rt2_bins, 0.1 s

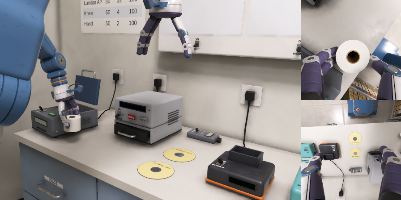R 547 -225 382, 0 0 -100, 0 100 0, 126, tips 0 -75 146, 12 74 147, -12 74 147. L 553 192 91, 9 -28 -96, -86 -51 7, 55, tips 0 39 145, 12 -34 146, -12 -33 146. Camera -65 -628 409, 79 57 -22, 59 -81 3

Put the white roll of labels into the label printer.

0 128 128 128 128 128 128 0 128 128 128 128 128 128 128 128 128 138 135 139 128 127 141 173 128 128 128 128 128 128 128 128 128
